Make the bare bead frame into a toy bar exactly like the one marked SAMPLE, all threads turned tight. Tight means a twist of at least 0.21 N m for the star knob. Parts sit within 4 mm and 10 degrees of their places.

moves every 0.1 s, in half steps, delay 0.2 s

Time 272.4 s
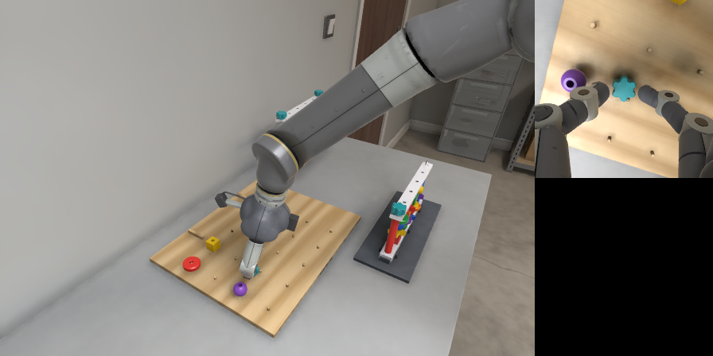C531 R495636387481598505526500597032t500471676i530622659m500527678r470625657e575507347

R500504500t500505500m500494500
Rt500505500m500494500
Rt500501500m500497499
Rt500504498i500496504m500492497r500495504
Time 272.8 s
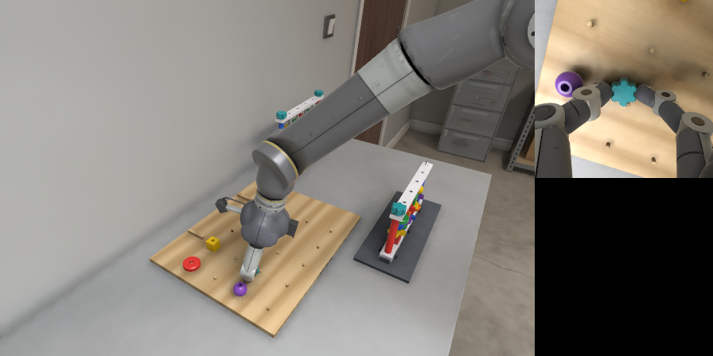C531 R495639388481598505526500597025t500474676i530624657m500523679r470625657e575508348

Ri500493506m500491497r500493506
Rt500505498i500493506m500491497r500493506
Ri500492506r500492506
Ri500492506r500492506
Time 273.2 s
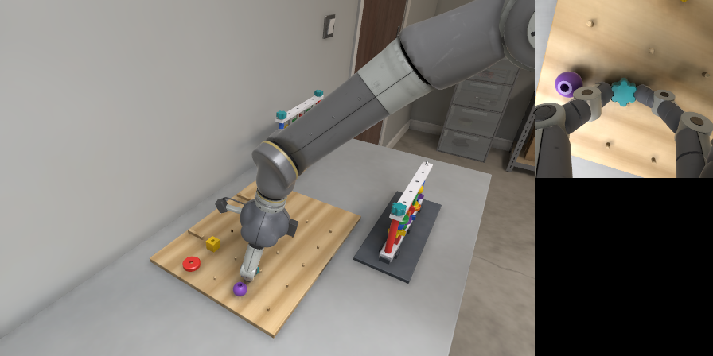C531 R495639388481598505526500597023t500475676i530621660m500522678r470621660e575508348

Ri500492506r500492506
Ri500492505r500492505
Rr500493504
R500498500
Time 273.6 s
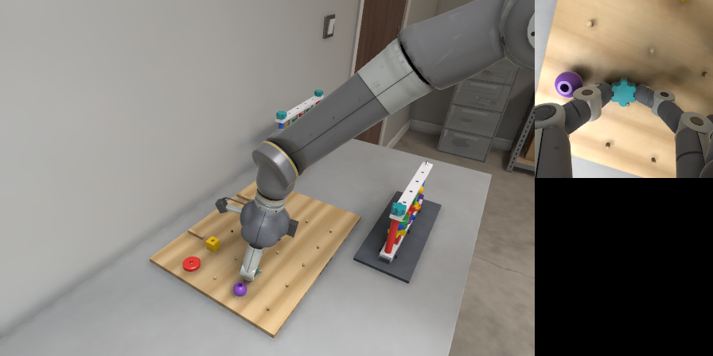C531 R495639388481598505526500597023t500475675i530611668m500522678r470611668e575508348

R502492499i500495503r500495503
R504474502
R511456507e521470501
R533444520500496500500t500504499i500499500m500494498e537454512
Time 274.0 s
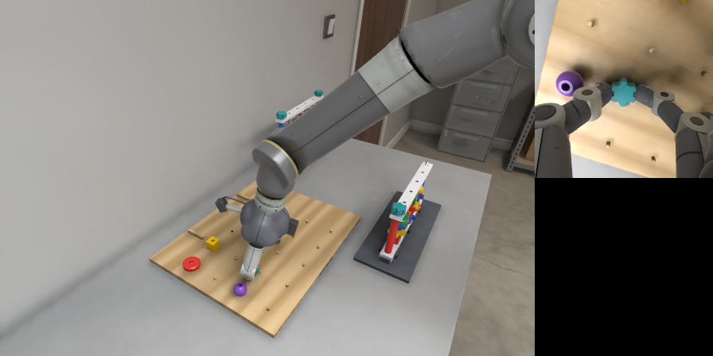C531 R495638388481598505526500597023t500475675i530604672m500521678r470603672e575508348

R559438533500492500500i500503498m500495499r500504498e550444519
R574442544500488500500i500506496r500506496e560442525
R582450547500484500500t500503499i500506496r500506496e562448531
R584458549499482498500i500505497m500494498r500505497e563454532
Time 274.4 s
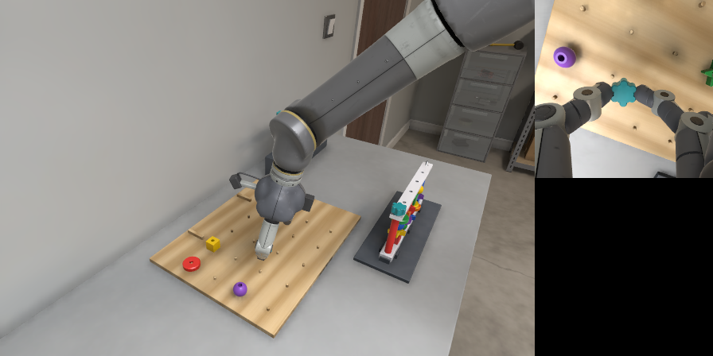C531 R504626393480598504522500598023t500475675i530603672m500522678r470604672e583498350

R586462549499482498500i500502499m500493498r500503498e563460532
R586466549499482498500t500504499m500492497r500499500e563466529
R588468551499482498500t500505499i500497502r500497502e562470528
R588470551499482498500i500495503m500491497r500496503e560474525
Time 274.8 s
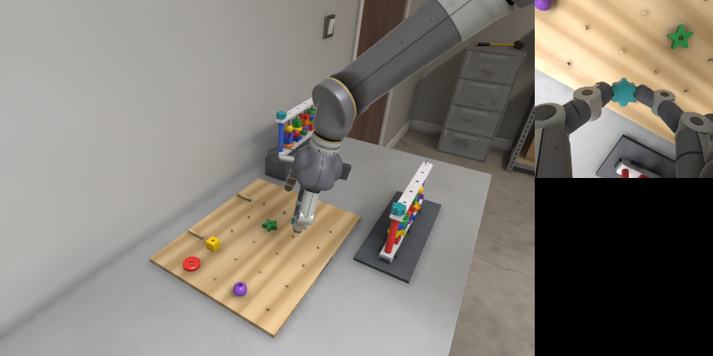C531 R523616404479598502508500600023t500475675i530609669m500522678r470609669e597487356

R588472551499482498500i500494503r500495503e558476523
R589474553499482498500i500495503
R589474553500480500500i500496502r500497502
R590478551499480498500r500497501
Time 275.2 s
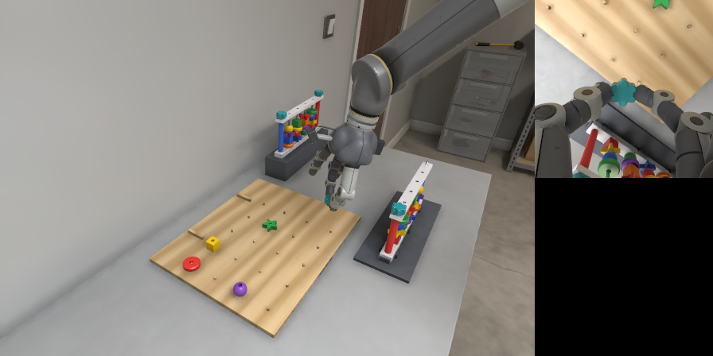C531 R542610415480598499494500600023t500475676i530604672m500521678r470604672e611481362

R590478551499482498500
R589480553500482500500
R589480553502480499500
R589482553500480497500
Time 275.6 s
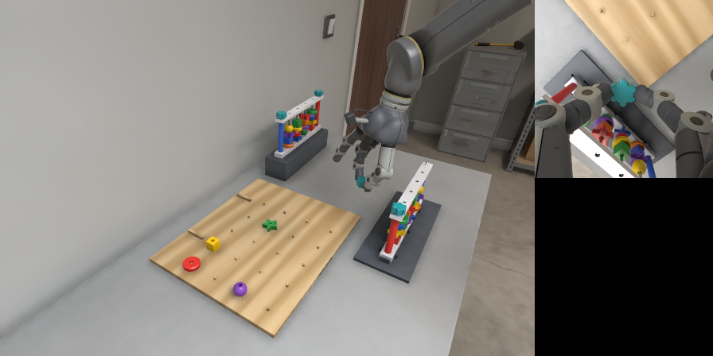C531 R562605427480598496479500598023t500475676i530600673m500521678r470600674e623478366

R589484553499482498500
R590488551499482498500
R592488553500482500500
R592488553500484500500
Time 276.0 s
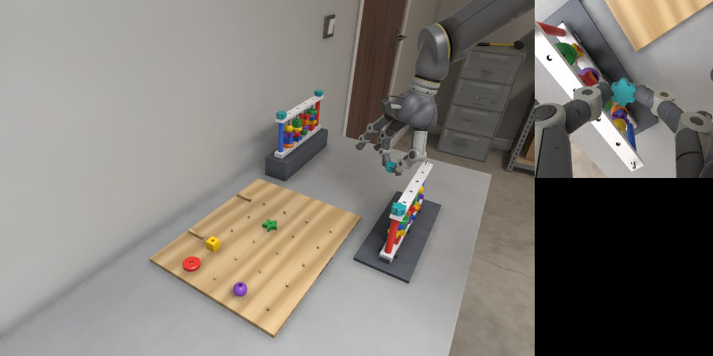C531 R580601437481598493466500594023t500475676i530600673m500521678r470600673e632477370

R592492553500484500500
R590498551500486500500
R585504551499488498500
R566514540500492497500
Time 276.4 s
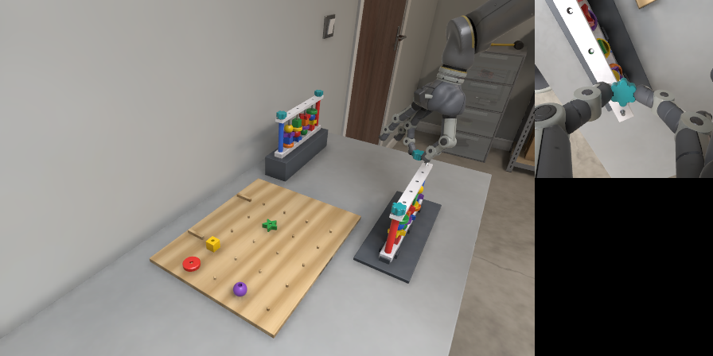C531 R603599450482598491453500588023t500475676i530600673m500521678r470600673e640479376

R542522525502496499500
R520514510
R507504502t500504499i500502499m500494498r500502499
Ri500505498m500495499r500505497
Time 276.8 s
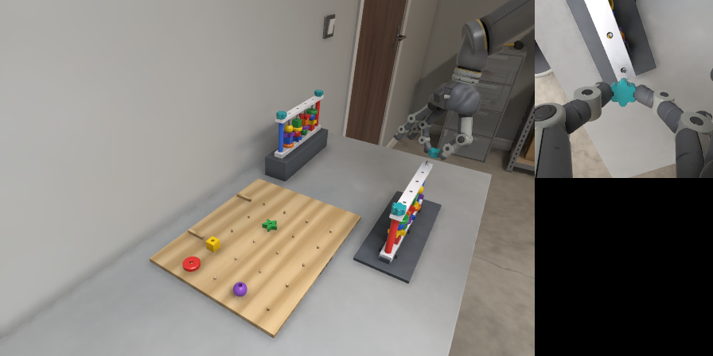C531 R616602458483598489448500586023t500475676i530600673m500521678r470600673e645483382

Ri500507497r500507496
Ri500506497r500507497
Rt500503499i500504497m500494498r500505498
hold
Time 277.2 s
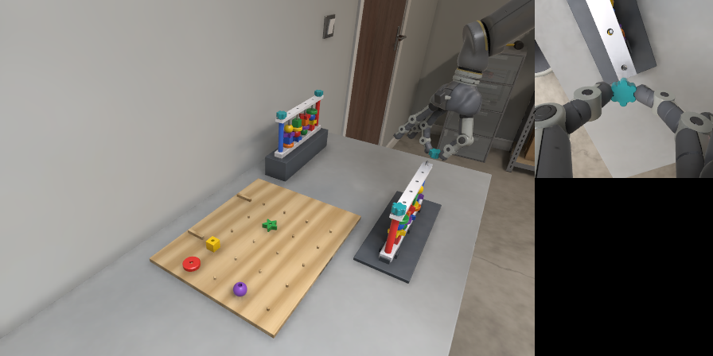C531 R616602458483598490448500586023t500475676i530607671m500522679r470605670e645483382

hold
R494498495r500501499
R487498493
R481502489
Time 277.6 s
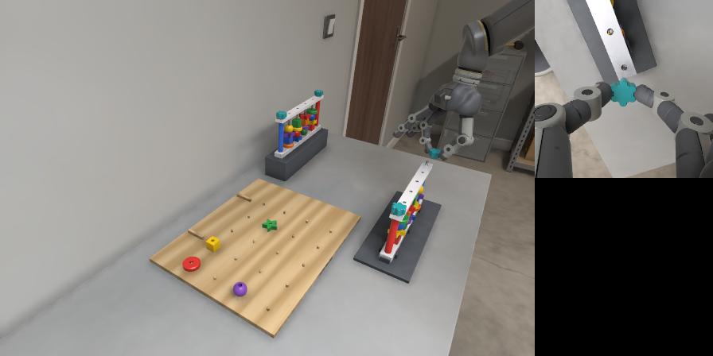C531 R616602458483598490448500586023t500475676i530609668m500522678r470609669e645483382

R479504486
R483506488
R488510491
R493510498
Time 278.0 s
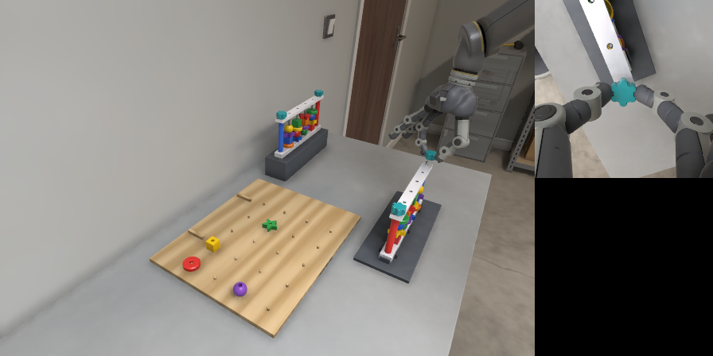C531 R612602455483598490448500586023t500475676i530610668m500522678r470610668e644482381

R497510500
R500508500
R502508499
R500506500
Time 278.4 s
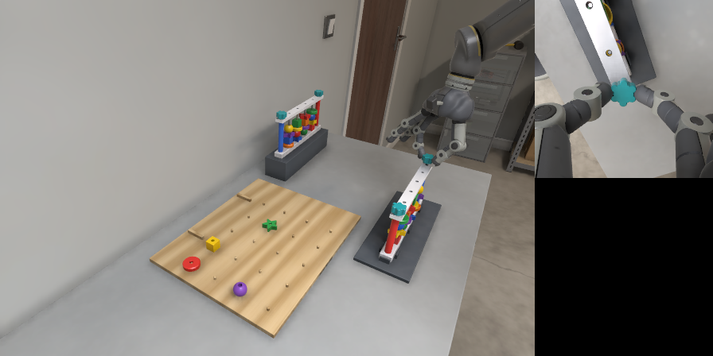C531 R611605455483598490448500586023t500475676i530610668m500522678r470610668e643483381

R500506500
R500504500
hold
hold
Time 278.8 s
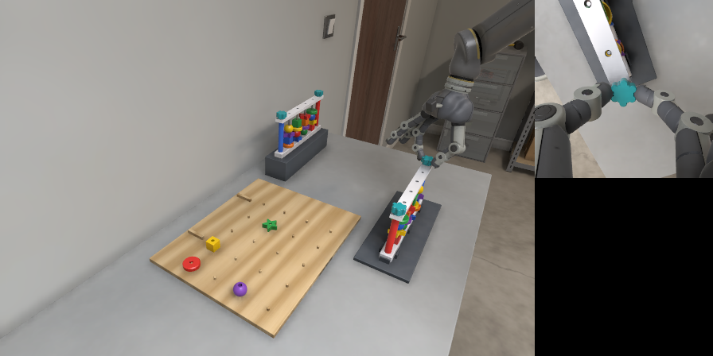C531 R611606455483598490448500586023t500475676i530610668m500522678r470610668e643483382

Rt500502499m500497499
Rt500499500m500500501
R502502499500498500500t500498500m500501500
Rt500497500m500503500
R499502498502496493500t500496500m500504499
R496502498507492487500t500495500i500504497m500506499r500504497
R496500498509490485500i500509493r500509494
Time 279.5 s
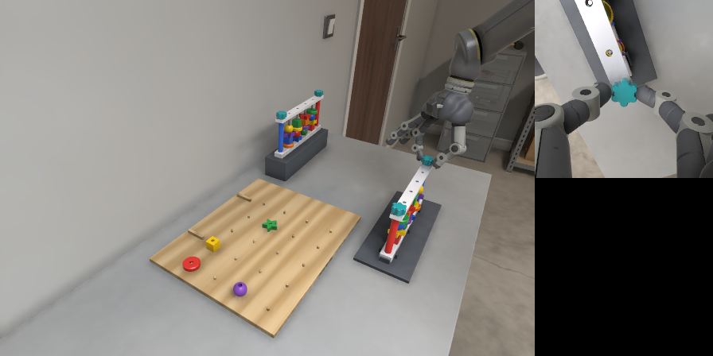C531 R611606455484598490447500585028t500473676i530610668m500525679r470610668e643483382

R498500497510490487500t500498500i500511492r500511492
R498500497512490486500m500501500r500509493
R498500497510484487500i500506495r500505495
R496500498507450492500i500504497r500503497
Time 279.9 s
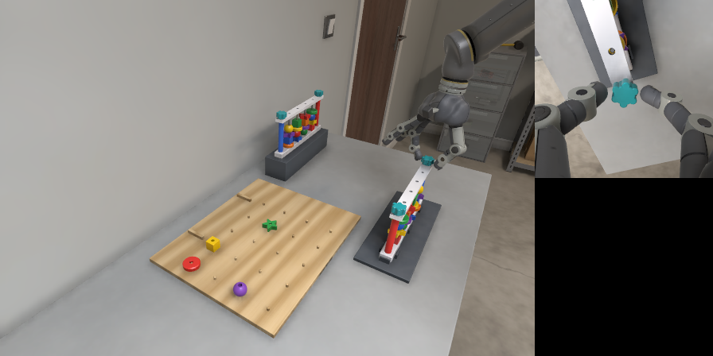C531 R611607454494600496441500581037t500469676i530619661m500529678r470620661e638482379

R498500501503414498500r500502498
R503500500502400499500i500501499
R502500499500398500500r500501499
R500500500499398498500i500501499e533504513
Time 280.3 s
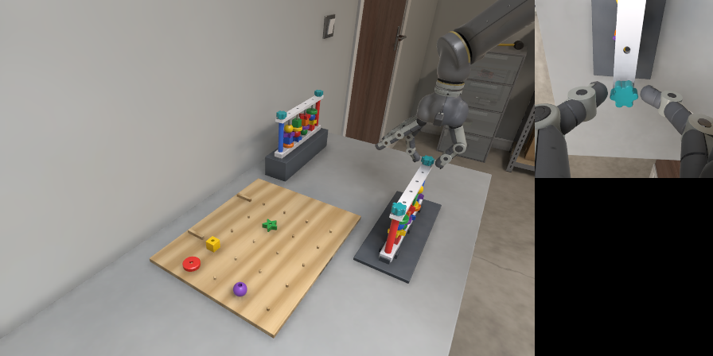C531 R610607454500600500411500545037t500469676i530625657m500529678r470624658e638481378

R501500502499398498500i500503498
R500500500500398500500i500505496
R499500498500398500500i500502498
R500500500500398500500
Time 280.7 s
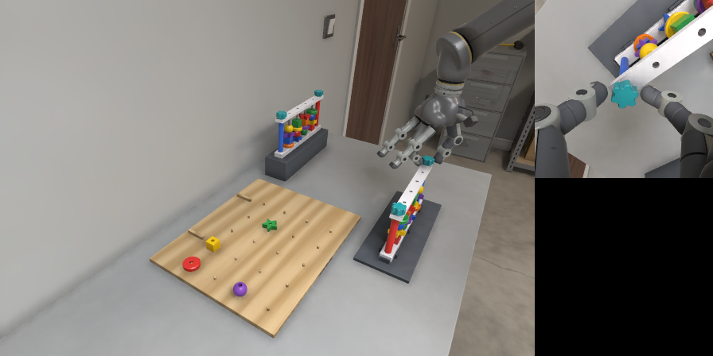C531 R610607454500600500405500468037t500469676i530623658m500529678r470624657e645481380

R500500503500406500500t500504500m500496500
R500500500500442500500t500505500
Rm500496500
Rt500505500m500496500
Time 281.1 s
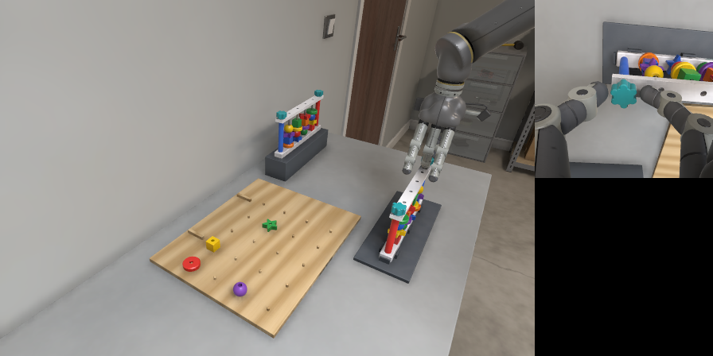C531 R610607454500600500451500413033t500471676i530623659m500528678r470624657e650483382

R500500500500510500500t500505500m500496500
R500500500498548501500t500499500m500496500
R499500498498588501500m500496500
R499500498500606500500t500503499i500502498m500497499r500500501
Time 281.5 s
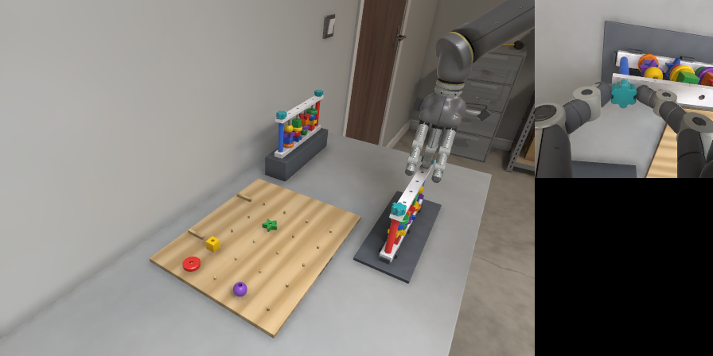C531 R610607454500600500447500415025t500475676i530623659m500523678r470624657e651483382

R500500500502608499500t500510497i500499501m500491497r500496504
R501500502500608500500t500514496i500495504m500485495r500493506
R500500500500608500500t500513496i500492506m500484494r500493506
R500498500500608500500t500512496i500492507m500483494r500492506
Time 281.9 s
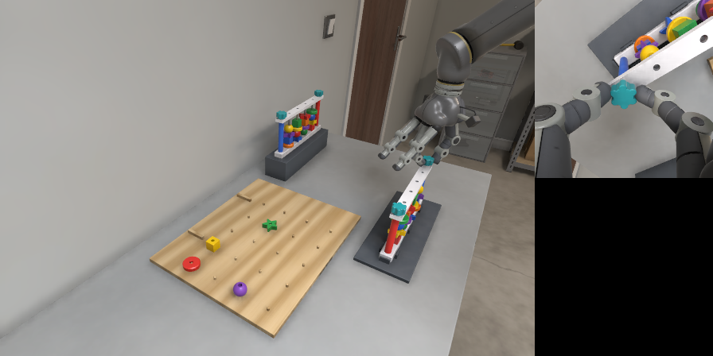C531 R610607454500600500402500480023t500475676i530621660m500522678r470623659e645481380

R500498500500606500500i500492506r500492506
R500498500500608500500i500492505r500492506
R500498500500608500500i500492505r500492505
R500500500500608500500i500493504r500492505
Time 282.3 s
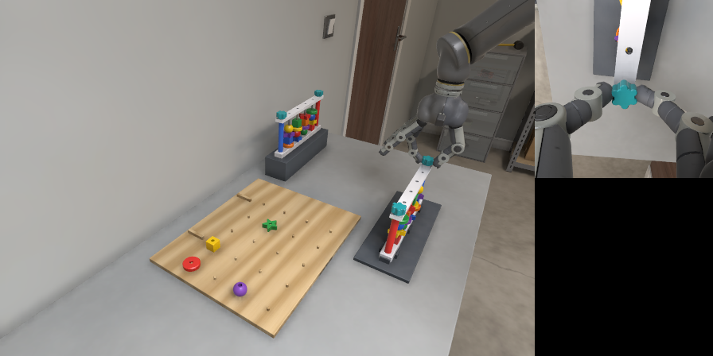C531 R610607454500600500419500559022t500476676i530611668m500522678r470613666e638481378

R503498500500606500500i500493504r500492504e477500493
R502498499500606500500i500494503r500493504
R500500500500608500500i500495502r500493503
R500500500499608498500i500496502r500494503
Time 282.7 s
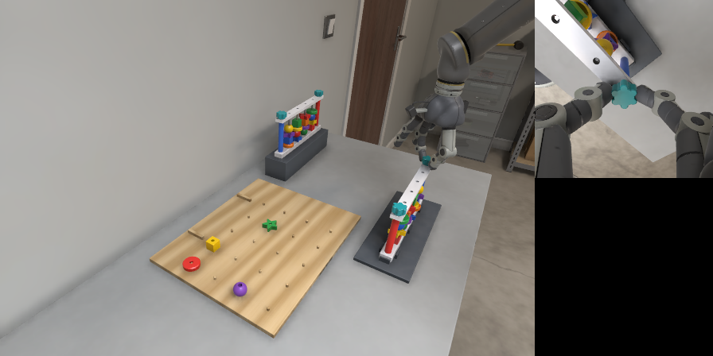C531 R610607454500600500490500599022t500476676i530602673m500522678r470603672e632481376

R500498500499608498500i500496502r500495502
R500498500500608500500
R499500498500606500500
R499500498500606500500
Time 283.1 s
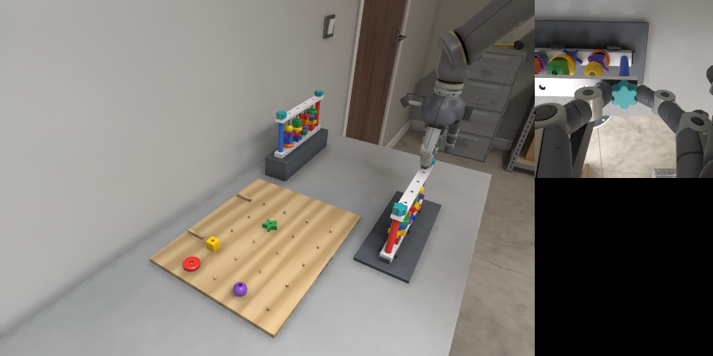C531 R610607454500600500567500574022t500476676i530597676m500522678r470596676e625482374

R499498498500608500500e471506489
R499498498500608500500
R500500497500608500500
R499500498500608500500
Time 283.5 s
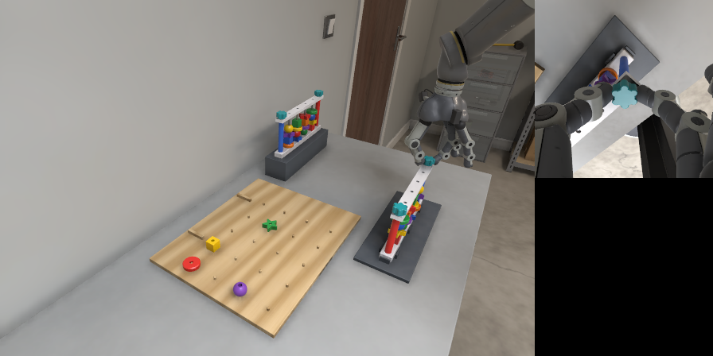C531 R610607454500600500600500500022t500476676i530596676m500522678r470595676e618483372

R499500498500606500500
R499500498500606500500
R498500497499600498500t500509497i500499500m500487495
R498500497499562498500t500503499m500495499
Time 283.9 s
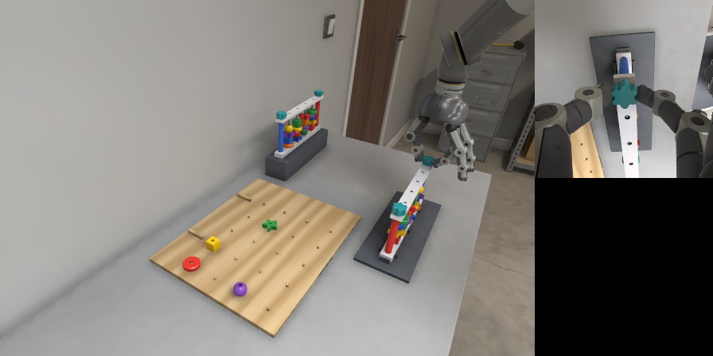C531 R610607454499600500567500426022t500476676i530596676m500522678r470595676e609486370

R499500498500520500500t500499500i500501500m500501500
Rt500498500i500501500m500502500
Rt500498500m500504500
Rt500497500m500504500
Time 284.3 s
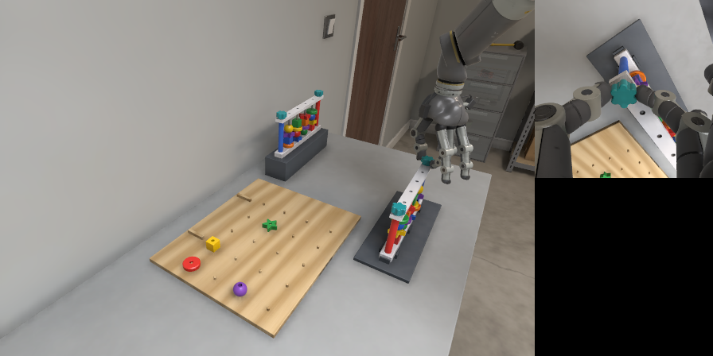C531 R610607454500600500534500406025t500474676i530596676m500523678r470595676e603490368

Rt500495500i500514492m500505500r500514493
Rt500496500i500517490r500520489
Ri500516490r500519488
Ri500516489r500515489
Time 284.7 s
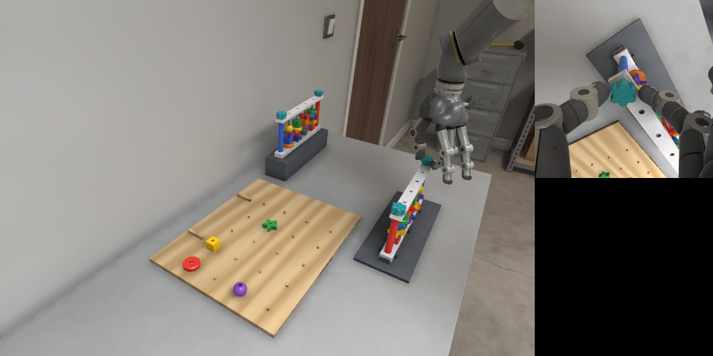C531 R610607454500600500535500406034t500470676i530603673m500528678r470603672e603490368

Ri500512490r500511492
R500500500500476500500i500508493r500507494
R500500500500434500500i500504496r500503497
R501498502500404500500i500503497r500502498
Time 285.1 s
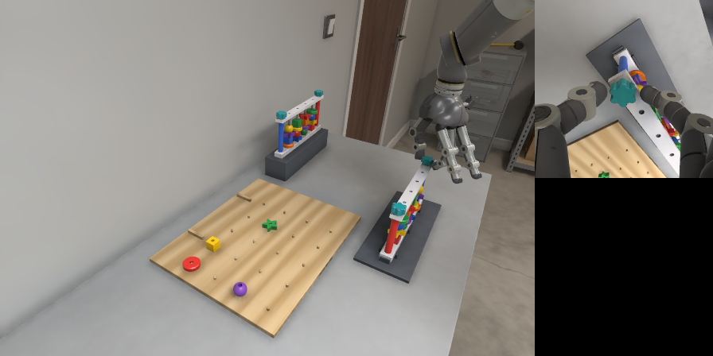C531 R610607454500600500537500407037t500469676i530620661m500529678r470623659e603490368

R500498500500394500500r500505496e547478512
R500500500500394500500
R500500500500396500500i500503497r500503497
R500500500500396500500i500503497
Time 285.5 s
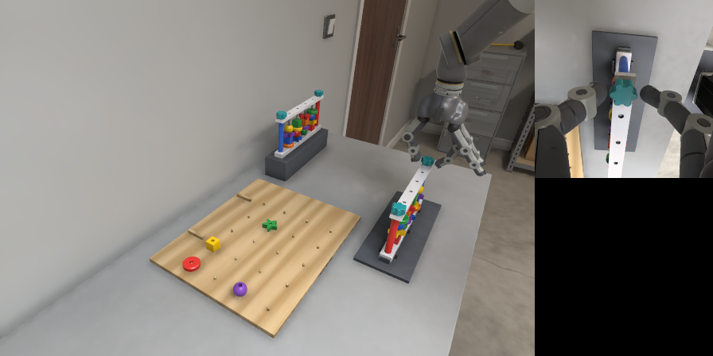C531 R610607454500600500590500456037t500469676i530618662m500529678r470623658e611486370

R500500500500396500500i500503497
R500498500500396500500
R500500500498396501500i500505496
R500500500498396501500i500506495
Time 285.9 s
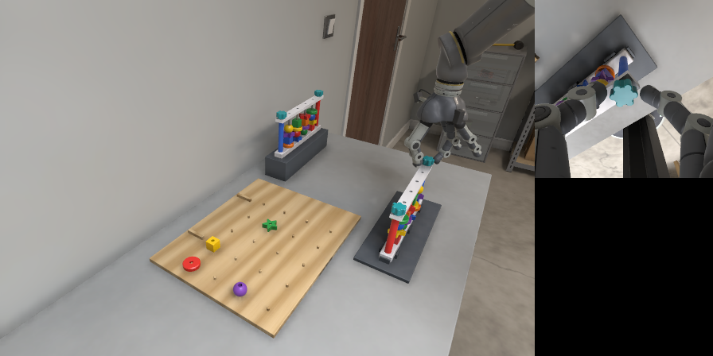C531 R610607454501600500594499535037t500469676i530616664m500529678r470625657e619483372

R500500500500394500500i500506495
R502500499500394500500i500505496
R502500499500396500500i500505496
R500500500500396500500i500504496
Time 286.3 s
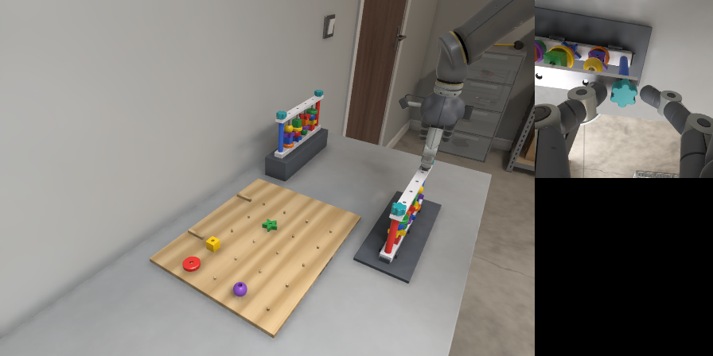C531 R610607454500600500538500592037t500469676i530620662m500529678r470625656e626482375

R500498500498396501500
R500498500498396501500i500503497
R500500500500396500500i500505496
R500500500500396500500
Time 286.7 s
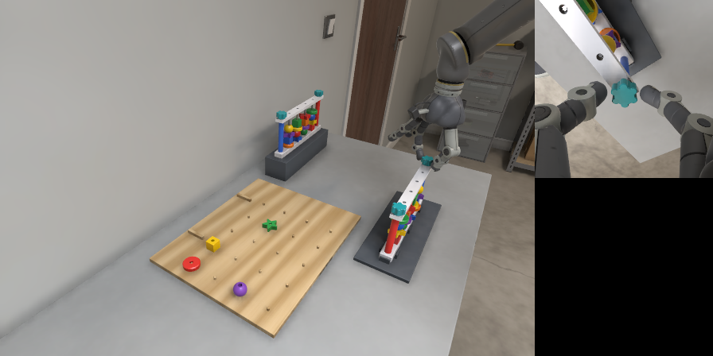C531 R610607454500600500459500591037t500469676i530621660m500529678r470625656e633481377

R500500500500396500500i500502498
R500500500500396500500
R500500500500396500500e534504511
R500500500500396500500
